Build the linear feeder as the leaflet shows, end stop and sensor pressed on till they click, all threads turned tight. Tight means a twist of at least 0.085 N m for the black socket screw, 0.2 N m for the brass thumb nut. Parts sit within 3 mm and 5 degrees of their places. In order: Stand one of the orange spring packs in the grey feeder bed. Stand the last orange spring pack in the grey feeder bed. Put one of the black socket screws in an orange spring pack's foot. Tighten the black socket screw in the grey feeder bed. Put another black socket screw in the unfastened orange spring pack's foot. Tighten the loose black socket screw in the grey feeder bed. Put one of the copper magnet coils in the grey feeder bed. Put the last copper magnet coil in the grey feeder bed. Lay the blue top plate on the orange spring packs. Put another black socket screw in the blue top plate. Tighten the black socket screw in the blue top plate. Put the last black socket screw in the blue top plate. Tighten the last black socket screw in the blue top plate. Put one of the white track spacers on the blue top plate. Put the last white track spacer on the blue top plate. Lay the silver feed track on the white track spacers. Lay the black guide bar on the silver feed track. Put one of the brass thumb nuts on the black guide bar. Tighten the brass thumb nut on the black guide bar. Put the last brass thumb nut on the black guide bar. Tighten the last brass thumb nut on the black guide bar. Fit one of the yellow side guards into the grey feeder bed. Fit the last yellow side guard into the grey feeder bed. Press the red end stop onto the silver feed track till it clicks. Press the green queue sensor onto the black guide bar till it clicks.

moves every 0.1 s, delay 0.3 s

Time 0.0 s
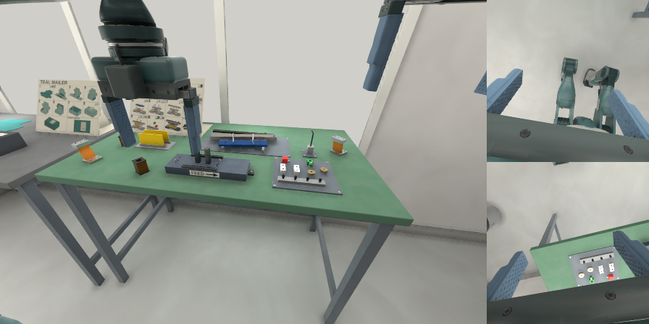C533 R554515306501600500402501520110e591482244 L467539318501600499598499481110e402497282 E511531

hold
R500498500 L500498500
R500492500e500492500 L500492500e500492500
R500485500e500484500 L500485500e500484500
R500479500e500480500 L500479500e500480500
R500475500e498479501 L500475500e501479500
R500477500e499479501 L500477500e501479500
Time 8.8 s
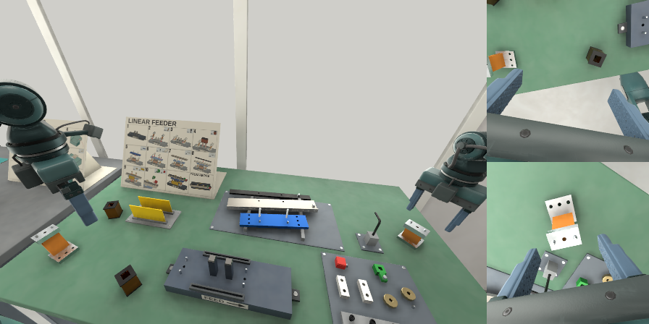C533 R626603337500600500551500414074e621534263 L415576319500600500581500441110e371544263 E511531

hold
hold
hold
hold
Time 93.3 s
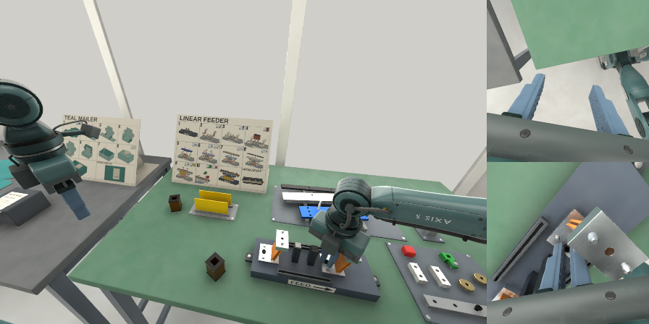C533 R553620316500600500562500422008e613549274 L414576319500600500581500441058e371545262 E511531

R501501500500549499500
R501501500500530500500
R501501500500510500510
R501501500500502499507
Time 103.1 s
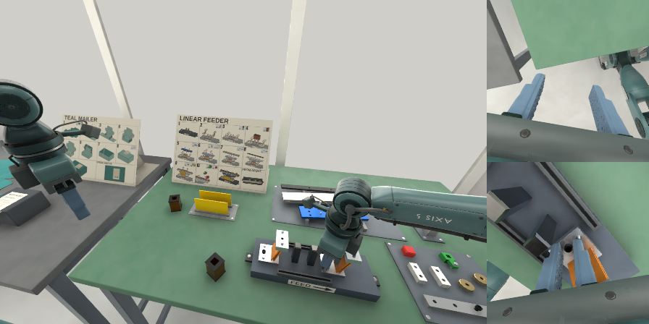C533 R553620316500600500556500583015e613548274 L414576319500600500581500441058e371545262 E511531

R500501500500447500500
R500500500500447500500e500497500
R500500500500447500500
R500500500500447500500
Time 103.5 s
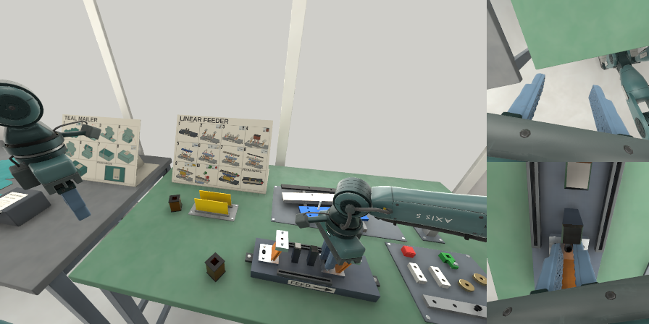C533 R553620316500600500478500598015e613547274 L414576319500600500580500441058e371545262 E511531

R500500500499447500500
R500500500499447500500
R500500500500447501500e499496500 Le500501500
R500500500500447501500
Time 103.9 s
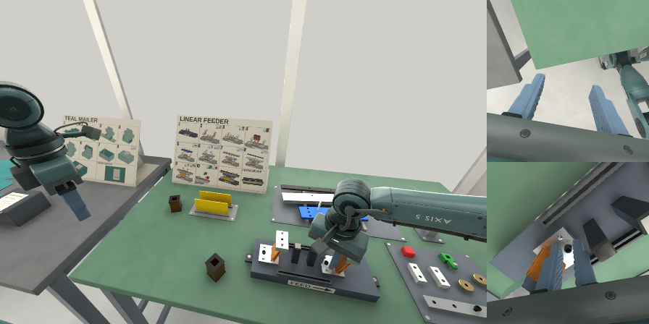C533 R553621316500600500414500552015e613547274 L414577319500600500581500441058e371545262 E511531

R500500500500447500500
R500500500500450500500
R500500500500462500500
R500500500500476500500
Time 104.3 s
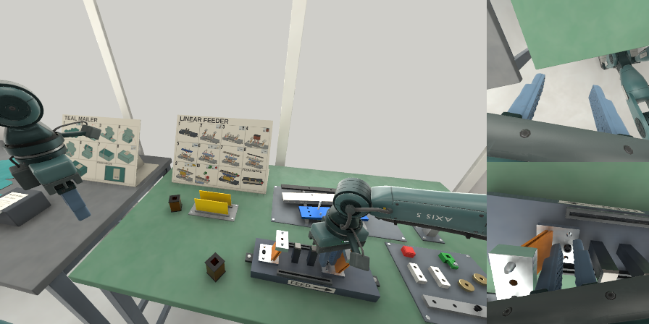C533 R553620316500600500404500474015e613546274 L414577319500600500581500441058e371545262 E511531

R500500500500488500500
hold
hold
R500500500500501500485
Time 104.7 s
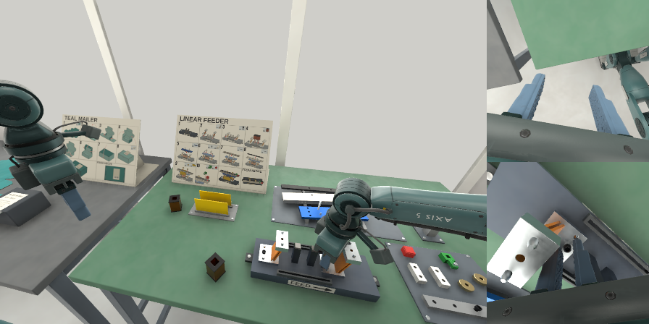C533 R553620316500600500428500430015e613546274 L414577319500600500581500441058e371545262 E511531

hold
hold
hold
hold
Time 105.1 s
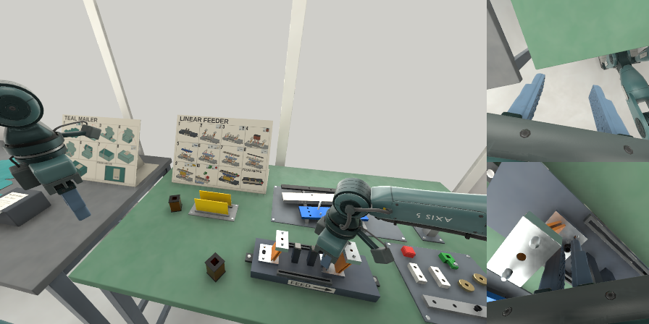C533 R553620316500600500429500430008e613546274 L414577319500600500581500441058e371545262 E511531

hold
R500500500500523500500
R500500500500546500500e500498500
R500500500500553500500
R500500500500553500500
R500500500500554500500
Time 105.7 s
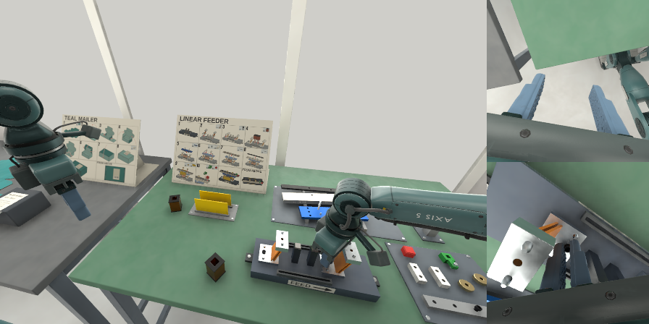C533 R553620316500600500414500449008e613546274 L414577319500600500581500441058e371545262 E511531

R500500500500555500500
R500500500500555500500e499499501 Le500501500
R500500500500554500500
R500500500500554499500
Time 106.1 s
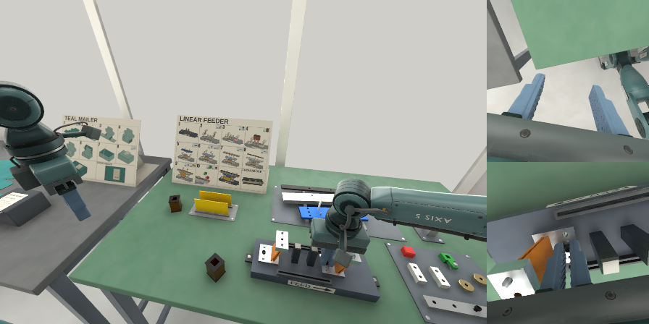C533 R553621316500600500404500528008e613547274 L414577319500600500580500441058e371545262 E511531

R500500500500554499500
R500500500500554500500
R500500500500554500500e501500500
R500500500500554499500
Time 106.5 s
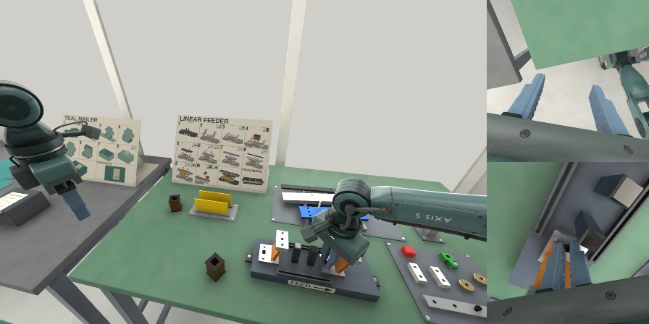C533 R553620316500600500456500590008e613547274 L414577318500600500581500441058e371545262 E511531

R500500500500554499500
R500500500500554500500
R500500500500554500500e501500500
R500500500500554499500
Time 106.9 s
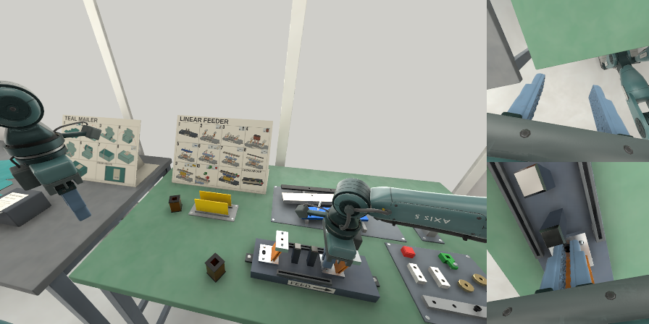C533 R553621316500600500536500593008e613548274 L414577319500600500581500441058e371545262 E511531

R500500500500554499500
R500500500500554500500
R500499500500554500500
R500499500500555499500e499499501
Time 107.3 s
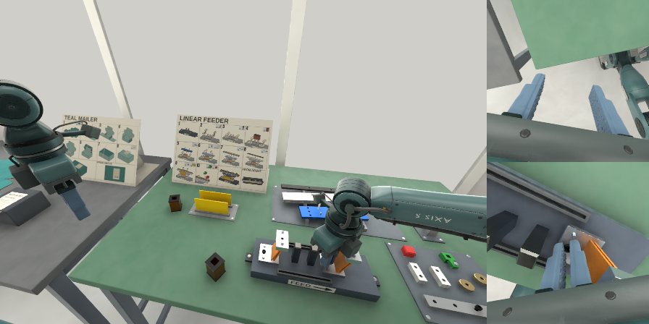C533 R553620316500600500593500537008e613548274 L414576318500600500581500441058e371545262 E511531

R500499500500554499500
R500499500500554499500
R500499500500554499500
R500499500500555499500e499499501
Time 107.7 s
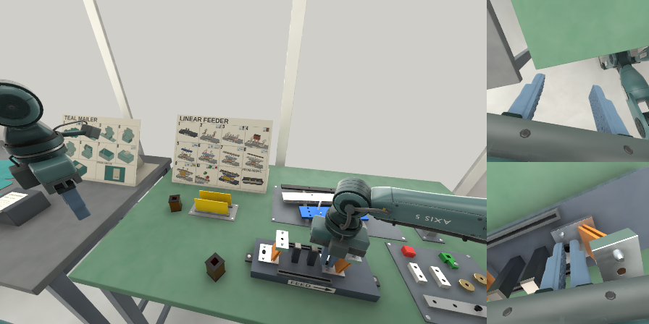C533 R553620316500600500590500456008e613549274 L414576319500600500581500441058e371545262 E511531

R500499500501555500500
R500499500500554500500
R500499500500550499500
R500499500500531499500
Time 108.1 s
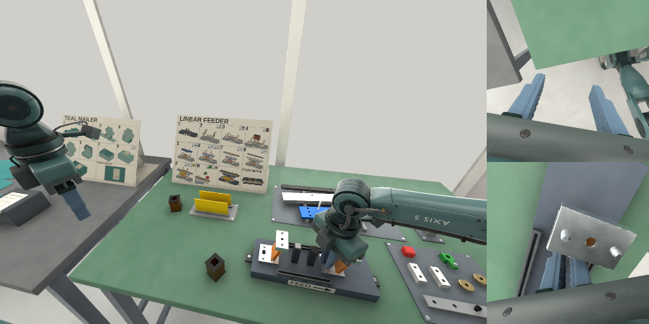C533 R553621316500600500529500404008e613550274 L414577319500600500581500441058e371546262 E511531

R500499500500510500510
R500499500500502500507
hold
hold
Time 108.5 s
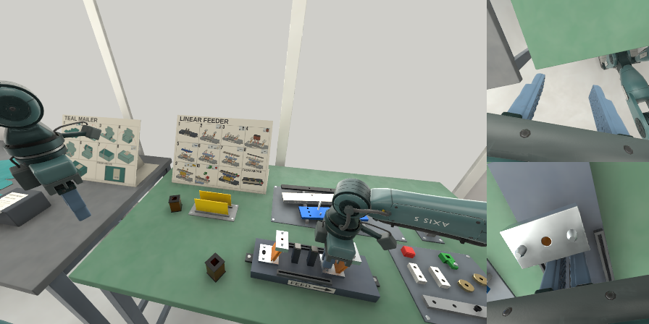C533 R553621316500600500471500404009e613551273 L414577318500600500581500441058e371545262 E511531

R500501499500496500500
R500500499500477500500
R500500500499457500500e501496500
R500500500499449500500
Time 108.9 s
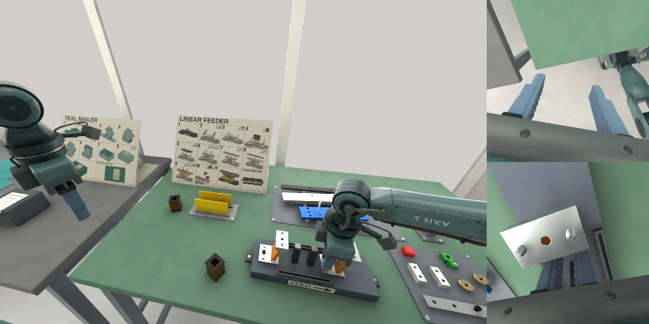C533 R553620316500600500471500404015e613551273 L414577319500600500581500441058e371545262 E511531

R500500500500447500500
R500499500500447501500
R500500500500447501500e500496500
R500501500500447500500
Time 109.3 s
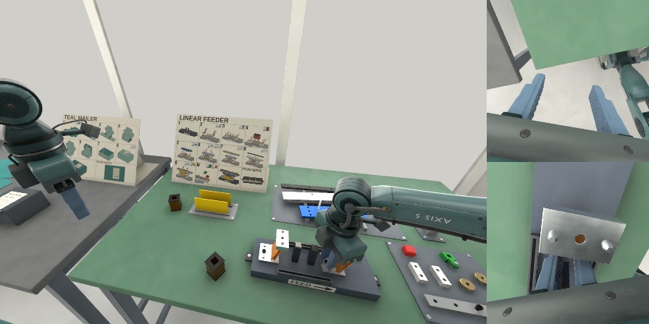C533 R553619316500600500533500406015e613549274 L414576319500600500581500441058e371545262 E511531

R500500500500447500500
R500500500499447500500
R500500500500447500500
R500500500500447501500e501496500
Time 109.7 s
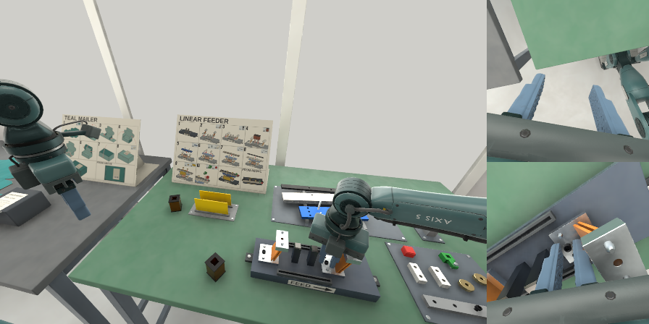C533 R553620316500600500591500459015e613548274 L414576319500600500581500441058e371545262 E511531

R500500500500447501500
R500500500500447500500
R500500500500447500500
R500500500500447500500
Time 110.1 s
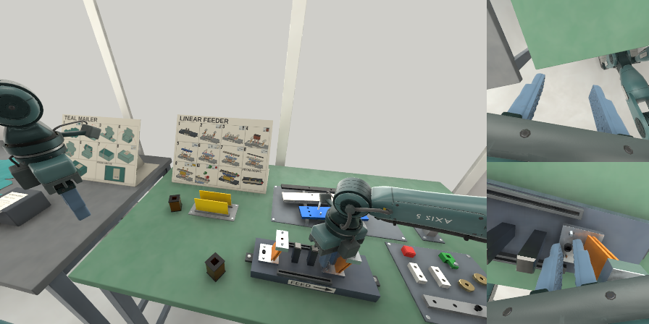C533 R553620316500600500593500538015e613548274 L414576319500600500581500441058e371545262 E511531

R500500500500447500500e500498501
R500500500499448500500
R500500500499448500500
R500500500500447501500e499496500
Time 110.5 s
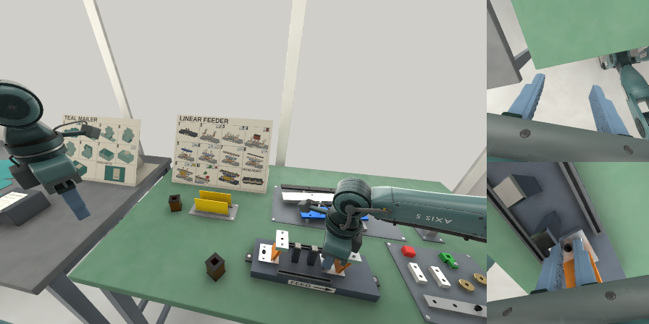C533 R553620316500600500536500593015e613548274 L414576319500600500581500441058e371545262 E511531

R500500500500447501500
R500500500500447500500
R500500500500447500500
R500500500500447500500
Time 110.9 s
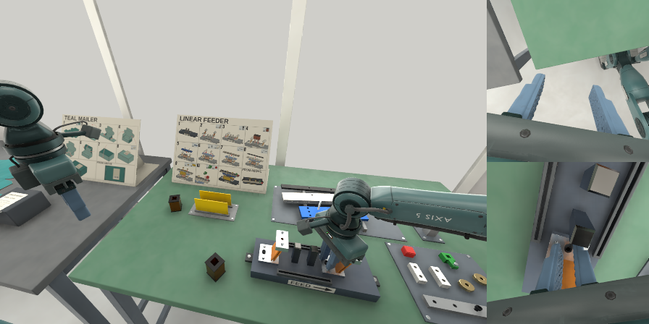C533 R553620316500600500458500591015e613546274 L414576318500600500581500441058e371545262 E511531

R500500500500447500500
R500500500499447500500e499497501
R500500500499447500500
R500500501500447501500
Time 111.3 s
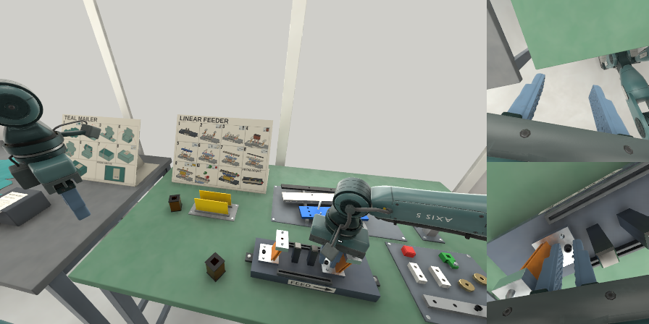C533 R553620316500600500406500533015e613546274 L414576319500600500581500441058e371545262 E511531

R500500500500450501500
R500500500500462500500
R500501500500476500500
R500501500500488500500
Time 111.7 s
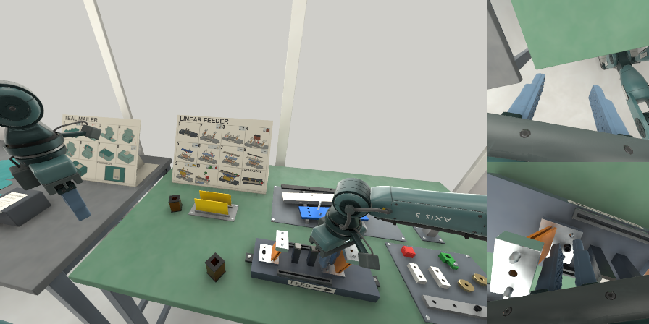C533 R553620316499600500411500455015e613546274 L414577319500600500580500441058e371545262 E511531

hold
hold
R500499500500501500485
hold
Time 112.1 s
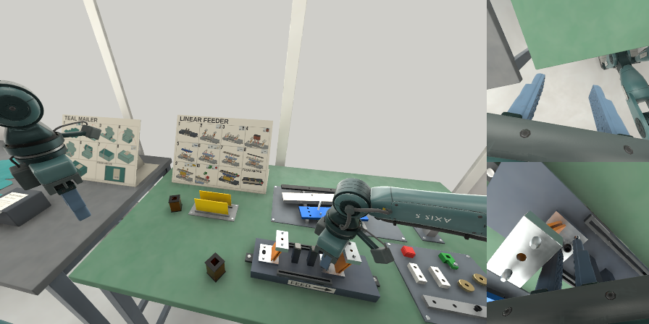C533 R553621316500600500430500429015e613547274 L414577319500600500581500441058e371545262 E511531

R500500500500500500500
hold
hold
hold
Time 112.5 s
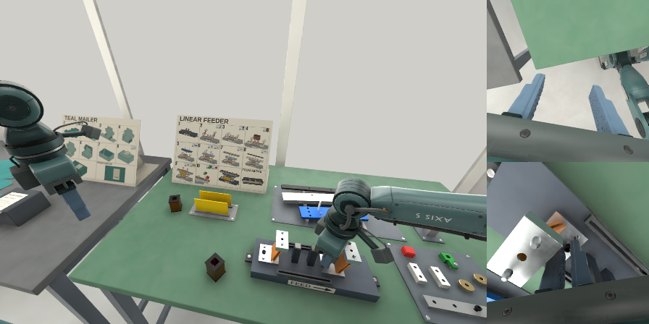C533 R553621316500600500429500429009e613547274 L414577319500600500581500441058e371545262 E511531

R500500500500523500500e500497500
R500500500500546500500
R500500500500553499500
R500500500500554499500
R500500500500555500500
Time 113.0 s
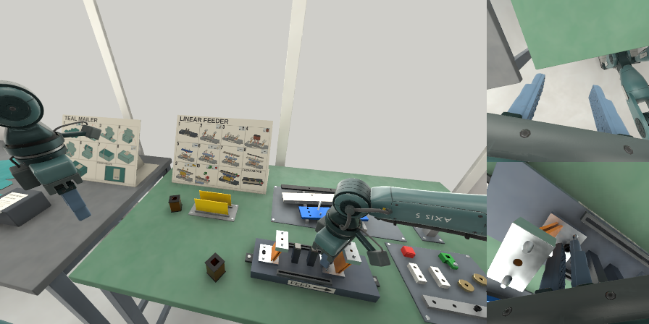C533 R553621316500600500415500448009e613546274 L414577319500600500581500441058e371546262 E511531

R500500500500555500500e500499500 Le500501500
R500500500500554500500
R500500500500554499500
R500500500500554499500
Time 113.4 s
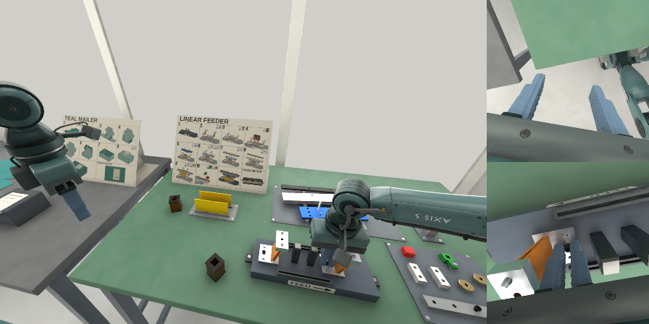C533 R553621316500600500404500528009e613547274 L414577319500600500580500441058e371545262 E511531

R500500500501554500500
R500500500501555500500e500498499
R500500500500554499500
R500500500500554499500
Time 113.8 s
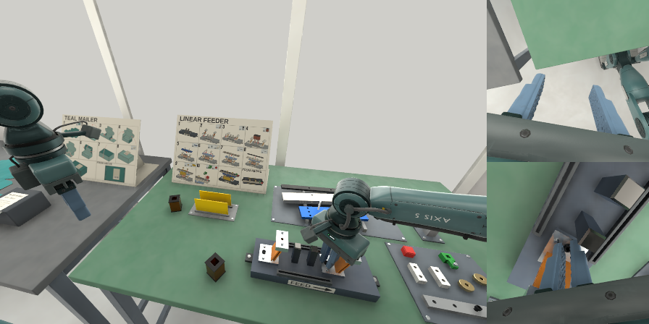C533 R553621316500600500455500589009e613547274 L414577319500600500581500441058e371545262 E511531

R500500500500554500500
R500500500500554500500
R500500500500555500500
R500500500500555500500e501499500
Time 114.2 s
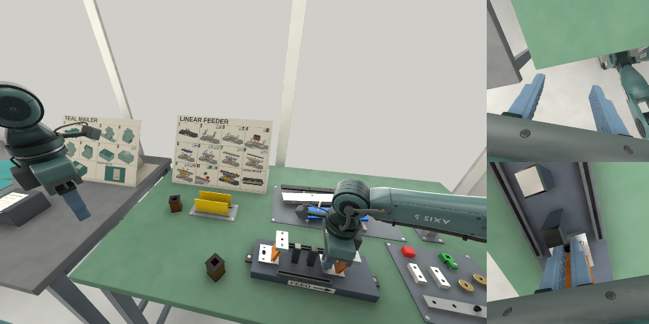C533 R553621316500600500535500594009e613548274 L414577319500600500580500441058e371545262 E511531

R500500500500554500500
R500500500500554499500
R500500500500554499500
R500500500500554499500
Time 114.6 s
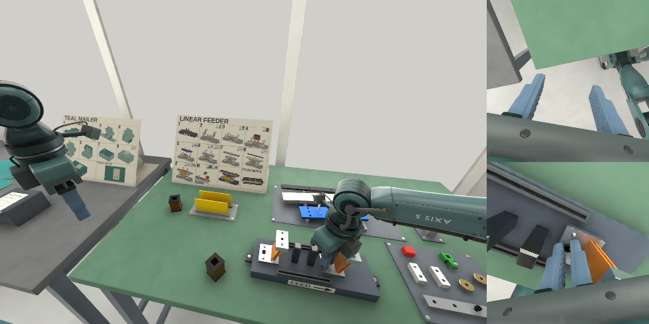C533 R553620316499600500593501537009e613548274 L414576319500600500581500441058e371545262 E511531

R500500500500555500500
R500500500501554500500e500498500
R500499500500554499500
R500499500500554499500
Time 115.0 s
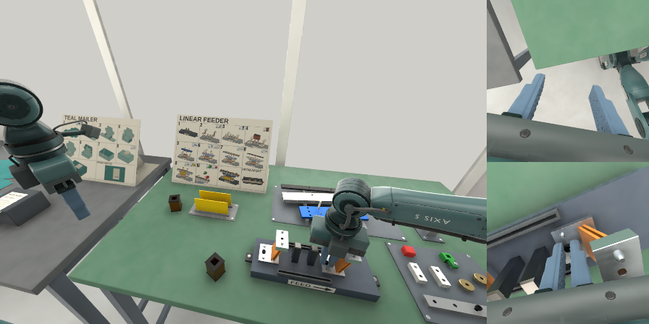C533 R553620316500600500590500457009e613549274 L414576319500600500581500441058e371545262 E511531

R500499500500555500500
R500500500500555500500
R500500500500551500500
R500500500500531500500
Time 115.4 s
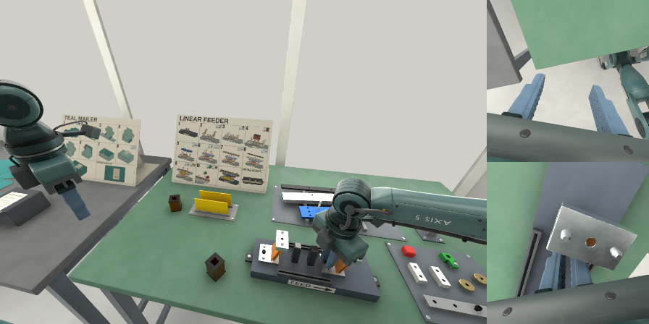C533 R553620316500600501530501404009e613549274 L414576319500600500580500441058e371545262 E511531

R500499500500511500500
hold
hold
hold
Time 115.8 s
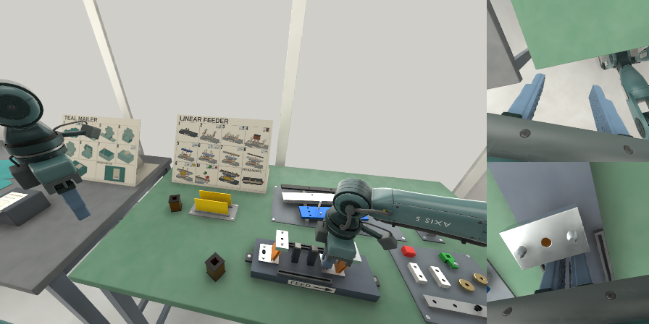C533 R553620316500600501471500404009e614551273 L414576319500600500581500441058e371545262 E511531

R500499500500500500510
R500499500500500500507
hold
hold
R500501500499496500500
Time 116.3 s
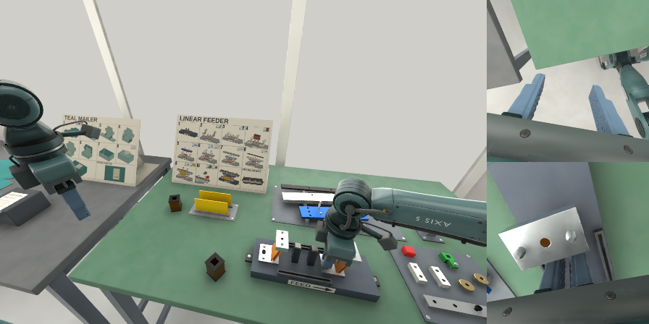C533 R553620316500600501471500404013e614551273 L414576319500600500581500441058e371545262 E511531

R500501500499478500500e498496502
R500500500500458500500
R500500500500449500500
R500501499500448500500
